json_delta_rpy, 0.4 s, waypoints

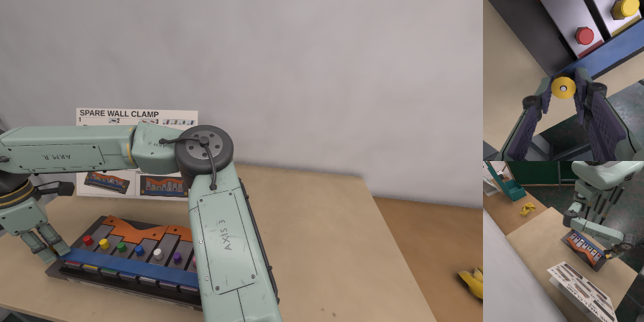R 372 518 77, 0 0 -100, -46 -89 0, 27. Base. Camera 240 28 482, 80 27 -54, 32 -95 0

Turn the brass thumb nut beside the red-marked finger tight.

{"arm": {"position": {"x": 1.0, "y": 0.2, "z": 0.0}, "rotation": {"roll": 0.1, "pitch": -0.5, "yaw": 16.4}, "grip": 0.34}, "base": {"forward": -0.1, "left": -0.1, "turn_left": 0.0}}
